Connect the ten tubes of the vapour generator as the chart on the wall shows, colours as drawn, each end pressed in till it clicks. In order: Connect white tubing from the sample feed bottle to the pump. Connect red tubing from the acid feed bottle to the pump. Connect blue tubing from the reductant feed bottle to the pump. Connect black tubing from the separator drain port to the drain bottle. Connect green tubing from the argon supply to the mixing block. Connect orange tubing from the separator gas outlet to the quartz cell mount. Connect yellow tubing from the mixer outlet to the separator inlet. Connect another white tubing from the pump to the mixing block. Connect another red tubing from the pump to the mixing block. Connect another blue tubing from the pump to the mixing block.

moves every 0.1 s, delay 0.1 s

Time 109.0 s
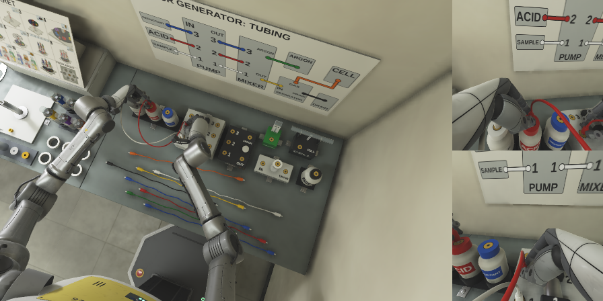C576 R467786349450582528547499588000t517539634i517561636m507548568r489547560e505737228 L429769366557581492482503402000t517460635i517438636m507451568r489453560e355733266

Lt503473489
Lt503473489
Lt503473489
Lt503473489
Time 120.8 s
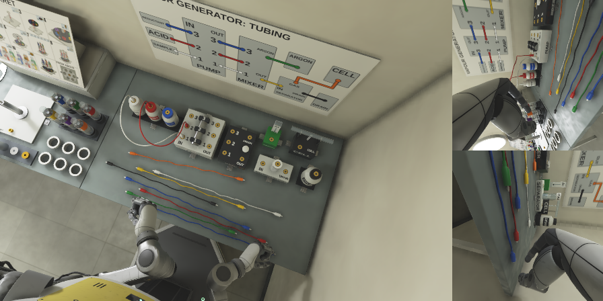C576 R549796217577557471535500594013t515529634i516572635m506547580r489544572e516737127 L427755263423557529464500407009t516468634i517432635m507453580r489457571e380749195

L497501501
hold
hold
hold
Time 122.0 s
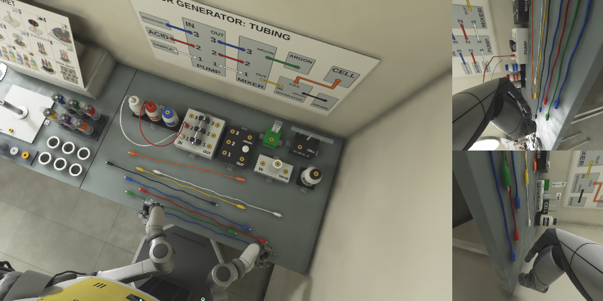C576 R549796217577557471535500594013t515529634i516572635m506547580r489544572e516737127 L426791263423557529465500406009t516468634i517432635m507453580r489457571e376749197

L500519499
L499506500
hold
hold
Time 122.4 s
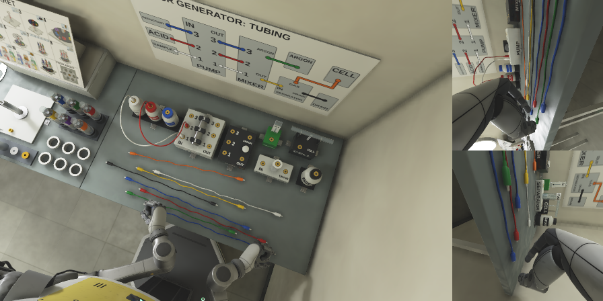C576 R549796217577557471535500594013t515529634i516572635m506547580r489544572e516737127 L426796263423557529465500406009t516468634i517432635m507453580r489457571e376749197

hold
hold
R499499501
R498499501
hold
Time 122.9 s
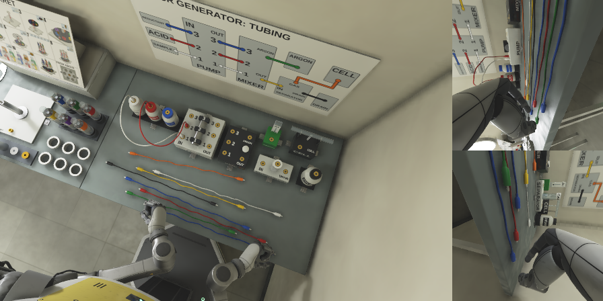C576 R549796217577557471535500594013t515529634i516572635m506547580r489544572e516738127 L426796263423557529465500406009t516468634i517432635m507453580r489457571e376749197

R499499500
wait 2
R500510501 L500510501
R500519502 L500519502
R500517501 L500518501
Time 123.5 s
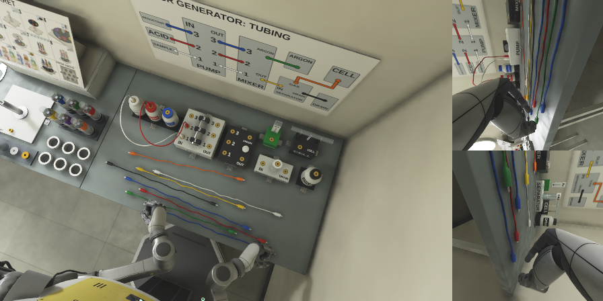C576 R549799217577557471535500594013t515529634i516572635m506547580r489544572e516739129 L426799263423557529465500406009t516468634i517432635m507453580r489457571e377749198

R500510500 L500511500
R499504497 L499504498
R497500496 L497501496
R498500497
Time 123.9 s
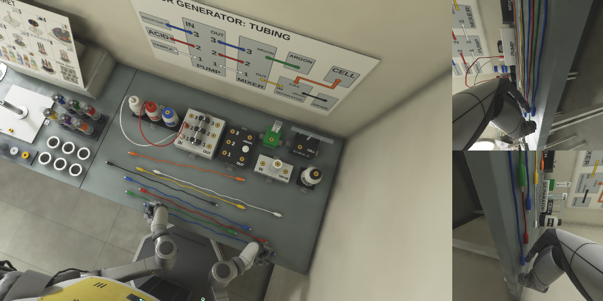C576 R549803217577557471535500594014t515529634i516572635m506547580r489544572e515739129 L427803263423557529465500406009t516468634i517431635m507453580r489457571e377749198

R499499499 L499500500
R500496501 L500496501
R500493503 L500494502
R501497508 L502497505
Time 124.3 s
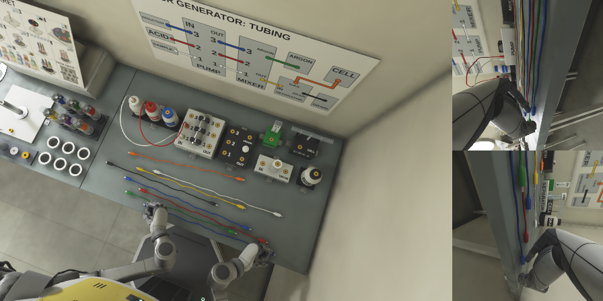C576 R549802217577557471535500594013t515529634i516572635m506547580r489544572e515739129 L426802263423557529465500406009t516468634i517431635m507453580r489457571e377749198

R502503513 L505503507
R502506511 L504507506
R501507506 L501508504
R500508501 L500508501
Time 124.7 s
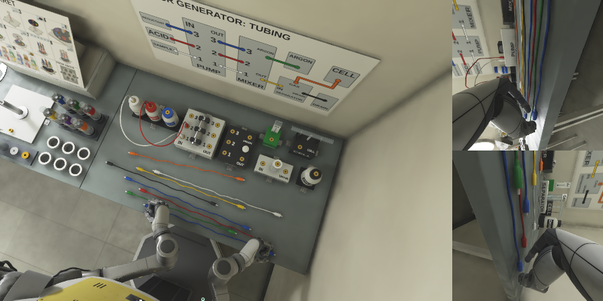C576 R550803221577557471535500594013t515529634i516572635m506547580r489544572e515741133 L428803265423557529465500406009t516468634i517431635m507453580r489457571e379750200

R499506500 L499506499
R499503500 L499503499
Ri501500500
L499502500i500501500
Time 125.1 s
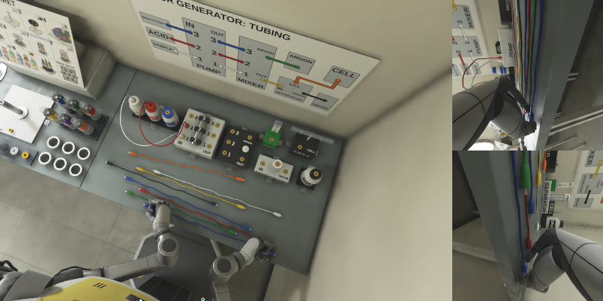C576 R550805221577557471535500594013t515529634i516572635m506547580r489544572e515741134 L428805265423557529465501406010t516468634i516430635m507453580r489457571e380750200

Ri501498500
Rt501504500i501495500 Lt501496500i501504500
R499501500500500501500
Ri501494500 Li501505500
